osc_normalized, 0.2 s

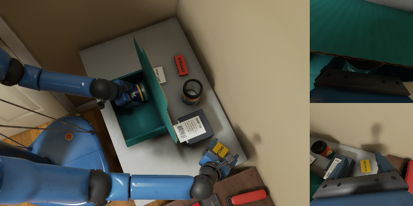R 707 -342 190, 70 36 -62, 46 -89 0, 81. L 495 29 58, 51 -2 -86, 3 100 0, 83. Base. Camera 400 -407 1301, 13 28 -95, 92 -40 0

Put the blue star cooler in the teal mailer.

[0.000, 0.000, 0.000, 0.000, 0.000, 0.000, -0.72, 0.003, 0.000, -0.087, 0.000, 0.000, 0.000, -0.97, 0.000, 0.000, 0.000]
